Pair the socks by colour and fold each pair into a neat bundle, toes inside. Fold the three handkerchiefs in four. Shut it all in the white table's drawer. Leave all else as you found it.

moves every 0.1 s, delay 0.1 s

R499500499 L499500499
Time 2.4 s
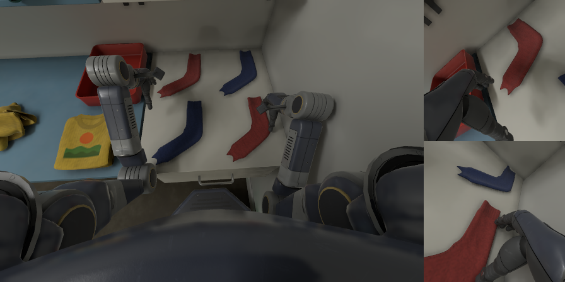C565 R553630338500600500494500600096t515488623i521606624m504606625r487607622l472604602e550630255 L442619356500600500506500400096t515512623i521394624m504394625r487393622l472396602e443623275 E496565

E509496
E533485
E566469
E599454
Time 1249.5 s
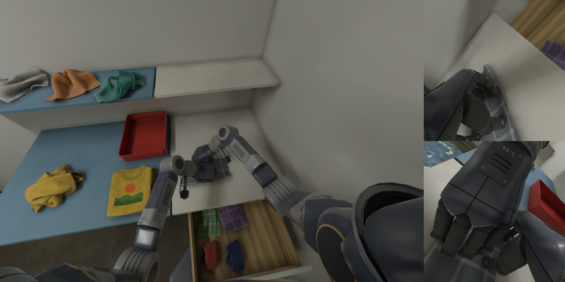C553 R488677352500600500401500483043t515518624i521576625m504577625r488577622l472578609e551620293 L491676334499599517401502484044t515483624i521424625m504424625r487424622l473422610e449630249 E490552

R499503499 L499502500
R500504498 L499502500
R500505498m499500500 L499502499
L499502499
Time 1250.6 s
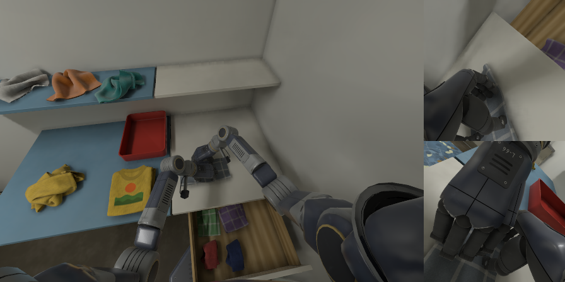C553 R488677353500600500401500483044t515517624i521576625m504576625r488577622l472578609e550620295 L491677335499599517401502483044t516483625i521425626m504424625r487424622l473422610e449630250 E490552

Ri500501500
Rm500501501
hold
Rt500505500i500495500m500495500r500495500l501495500 Lt499494500i500506500m500505500r500506500l500503500
R500505498
Rr500495500 Lt500493499i500507499m500505500r500506500
Rt500505500i500495500m500495500r500494500l500496500 L498503499t500493499i500507499m500505500r500506500l500503500
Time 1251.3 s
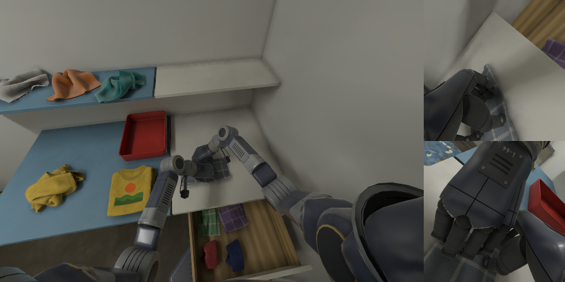C553 R488677353500600500401500483039t515518624i521572625m504572625r488572622l473574609e550620295 L491677335499599517401502483036t514479625i521428626m504428625r487429622l473424610e449630250 E490552

Rl500496500 Li500506499m500505500r500506500
Rt499505500i500495500m500496500r500494500l500496500 L499503498i500504500m500505500r500506500l500503500
Rt499506500i500495500m500496500r500494500l500495500 Lt501496500i500504500m500505500r500506500l500503500
Ri500495500m500496500r500494500l500495500 L499504498t501496500m500505500r500506500l500504500
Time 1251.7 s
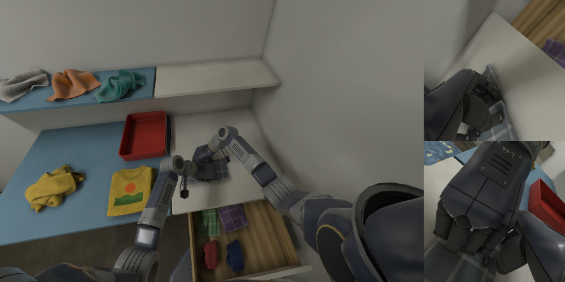C553 R488677353500600500401500483033t515520625i521567625m504567625r488566622l473569609e550620294 L491677335499599517401502483025t514474624i521434625m504434625r487436622l473427610e449630250 E490552

Rt500507500i500495500m500496500r500494500l500495500 Lt501496500i500504500m500505500r500506500l500504500
R500505497t500507500i500495500m500496500r500494500l500495500 Lt500495500i500504500m500505500r500506500l500505500
Rt500507499i500495500m500496500r500494500l500495500 Li500504500m500505500r500506499l500505500
Rt500502499i500495500m500496500r500494500l500495500 Lt500495500i500504500m500505500r500506499l500506499
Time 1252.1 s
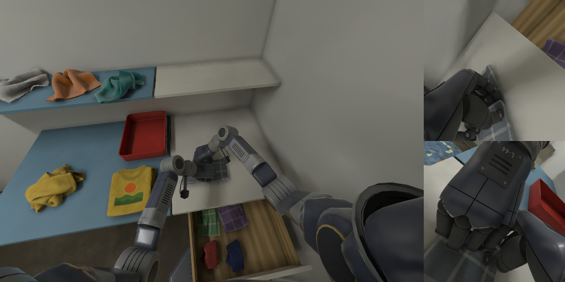C553 R488677353500600501401500483025t515523625i521562626m504563625r488559622l473564609e550620295 L491677335499598517401502483018t515471624i521436625m504439625r487442622l472432610e449630250 E490552

Ri500494500m500496501r500494500l500495500 Lt501495500i500505500m500505500r500506500l500506499
Ri500494500m500496500r500494500l500495500 Lt501495500m500505500r500505500l500506500
Ri500494500m500495500r500494499l500494500 Lt501494500i500505500m500505500r500505500
Ri500494499m500495500r500495499l500494500 L498504498500500501500t500494500i500505500m500506500r500504500l500505500
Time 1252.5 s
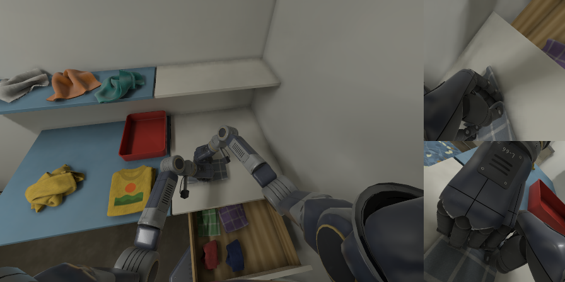C553 R488677353499600500401499483016t515525624i521556626m504556625r488551622l472557609e550620294 L491677335500598517401502483007t515465625i521441625m504446626r487450622l472440609e449630250 E490552

R502506498i500493499m500495500l500494500 Lt500494500i500506500m500506500l500506500
Ri500494499m500495500l500495500 L498505498t500493499i500507499m500506499l500506500
Ri500496499m500496500 Lt501492499i500508499l501505500
Ri500501500m500496501 Li500505499m500502499l501505500
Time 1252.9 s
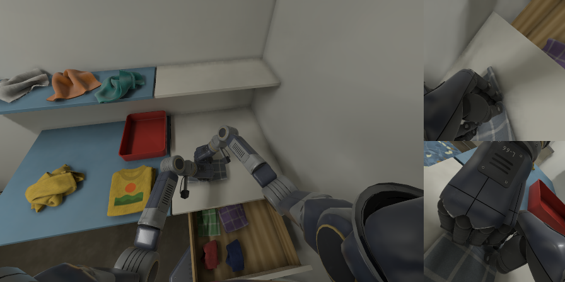C553 R488677353499600500401499483009t515526624i521549625m504550625r488547621l472550610e550620294 L491677335499598518401502483000t514462625i521445626m504450626r487453622l472446609e449630250 E490552

Rt502517497i499492497m500498499 Lt502480493i500510496m501507497
Rt503532490i498485493m500494497 Lt505465483i499519491m502511494
Rt505543480i497479488m501491494 L498505498t507455474i498525488m502515492
hold
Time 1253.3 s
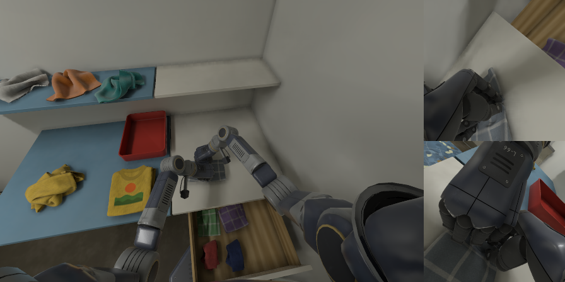C553 R488677353500600500401500483000t516532623i521546624m504547624r488547621l472549610e550620294 L491677336499598518401502483000t514461625i519446626m507450627r487453622l473451609e449630250 E490552

R500505498t505539480m502490494
Rt505539481m502489495
Rt505539480
hold
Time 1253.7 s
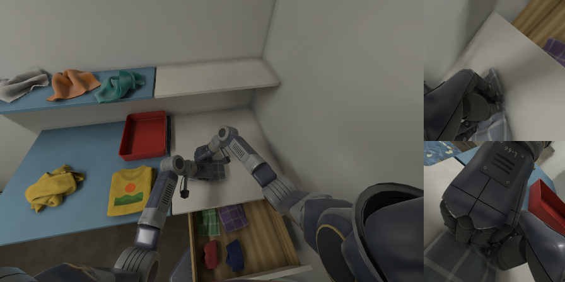C553 R488677353500600500401500483000t516534623i521547625m504547625r488547621l472549610e550620294 L491677336499598518401502483000t514460625i521447626m503450627r487453622l473451609e449630250 E490552

Rt504539480m501488494 L498506497
hold
R500504498
Rt505540480m502489494 L499505497
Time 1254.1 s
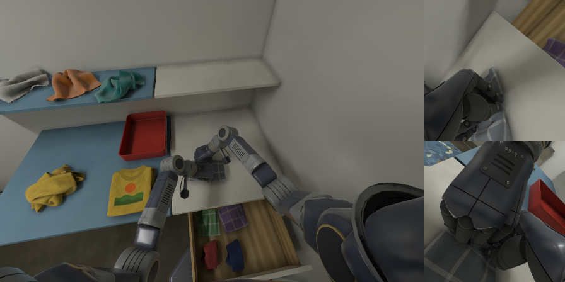C553 R488677353499600500401499483000t516533623i521547625m503546625r488547621l472549610e550620294 L491677336499598518401502483000t514460625i521447626m503450627r487453622l473451609e449630250 E490552

R500505499
hold
hold
hold
R501504498 L498506497
hold
R500505498 L498505497
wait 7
R500502498 L499504497
R501500498 L499501497
